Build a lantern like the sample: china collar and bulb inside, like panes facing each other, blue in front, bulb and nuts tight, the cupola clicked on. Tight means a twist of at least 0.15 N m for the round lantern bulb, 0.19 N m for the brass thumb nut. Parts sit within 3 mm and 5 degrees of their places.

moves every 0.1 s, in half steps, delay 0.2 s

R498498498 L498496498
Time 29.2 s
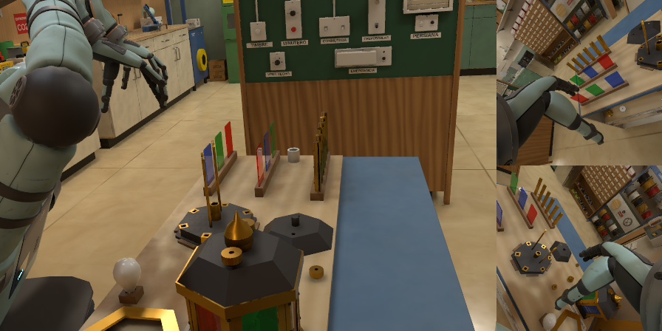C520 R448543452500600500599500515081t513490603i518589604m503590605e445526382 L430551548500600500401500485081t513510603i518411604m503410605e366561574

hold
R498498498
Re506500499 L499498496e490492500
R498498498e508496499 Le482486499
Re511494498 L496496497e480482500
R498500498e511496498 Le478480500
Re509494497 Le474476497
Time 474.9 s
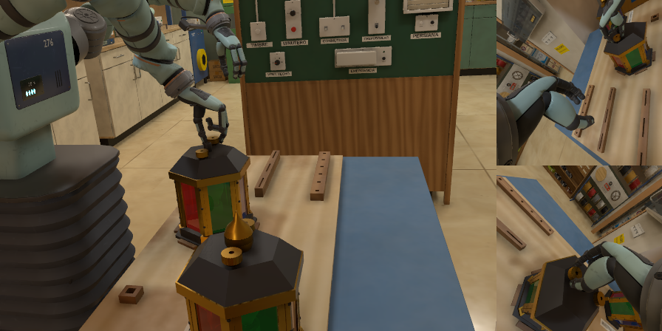C520 R476571487500600499598500481009t507524605i517554606m505538558e442488430 L485550555500600500435500576034t513484604i520438605m506438605e417496623

Rt503497500i499503500
Rt502495500i499505500
Rt499496500i501504500
Rt492499500i506501500
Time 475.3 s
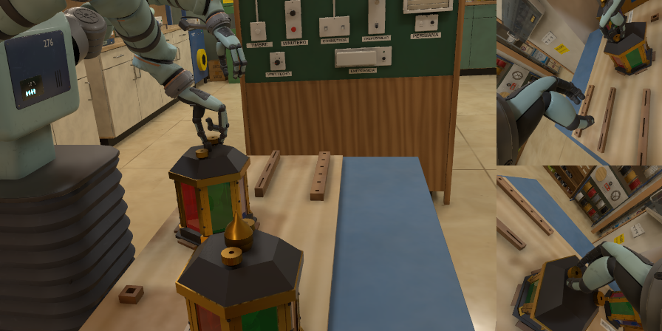C520 R476571487500600499598500481013t513522605i513556606m505538558e442488430 L485550555500600500435500576034t513484604i520438605m506438605e417496622

Rt487503500i512497500
Rt485507500i513494500
Rt491508500i509493500
Rt499508499i502492499
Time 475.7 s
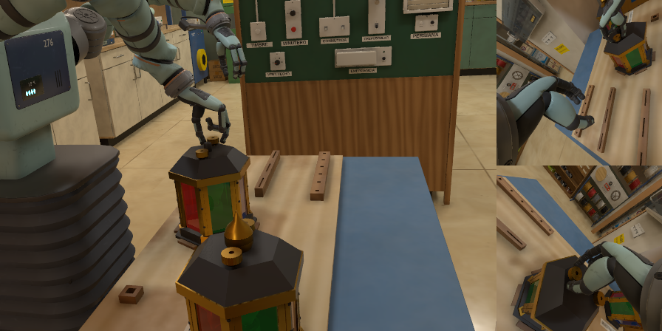C520 R476571487500600499598500481017t507519605i519558606m505538558e442488430 L485550555500600500435500576034t513484604i520438605m506438605e417496622

Rt506509499i496491498
Rt507509499i494491498
Rt507505500i495495499
hold
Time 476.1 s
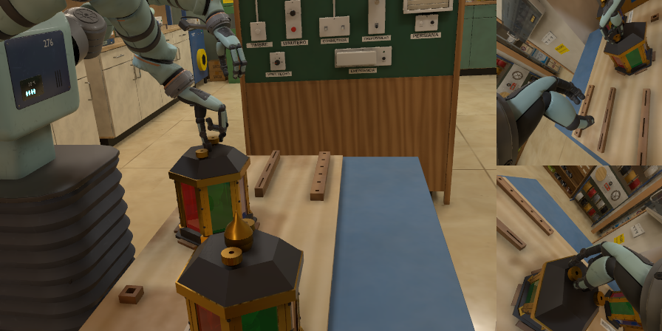C520 R476571487500600499598500480003t500528604i526549605m505538558e442488430 L485550555500600500435500576034t513484604i520438605m506438605e417496623

Rt508504499i496496498
Rt509504499i495496498
Rt510504498i494496497
Rt510505498i493495497
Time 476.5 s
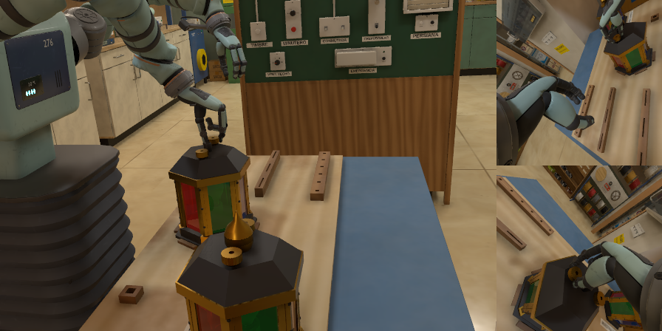C520 R476571487500600499598500481004t501528605i523550606m505538558e442488430 L485550555500600500435500576034t513484604i520438605m506438605e417496622

Rt510506498i494494498
Rt509507498
hold
Rt504499500i499502500
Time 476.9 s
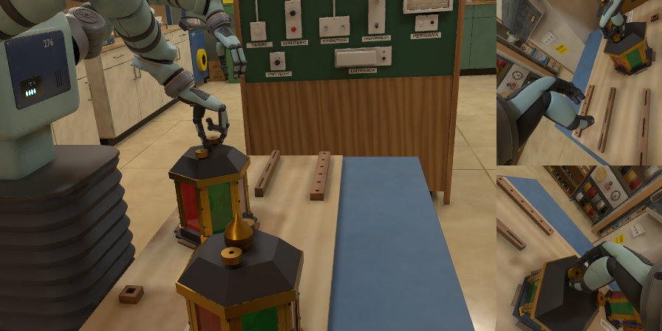C520 R476572487500600499598500481010t508523604i515554605m505538558e442488430 L485550555500600500435500576034t513484604i520438605m506438605e417496622

Rt503495500i499504500
Rt501495500i499504500
Rt495497500i504502500
Rt488501500i510499500
